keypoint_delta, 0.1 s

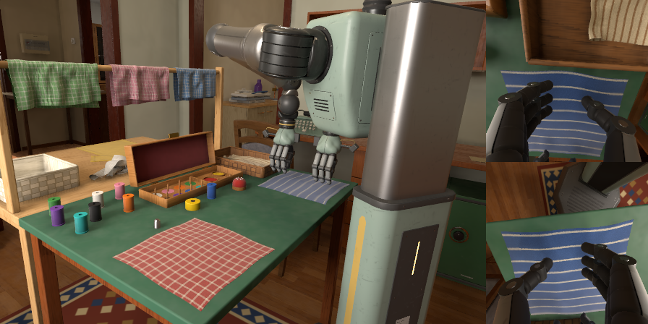R 304 337 1065, 0 100 -1, -59 -1 -81, 45, tips 0 -32 145, 23 31 147, 0 31 147, -23 31 147. L 168 338 1169, 0 100 -2, 58 2 81, 45, tips 0 32 145, 23 -30 147, 0 -30 147, -23 -31 147. Base. Camera 389, 1 27 96, 100 -4 0

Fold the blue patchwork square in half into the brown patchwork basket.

R502512498502500503496500496t500500500i500500500m500500500r500500500 L500511499503500505497500497t500500500i500501500m500500500r500500500 B500500500
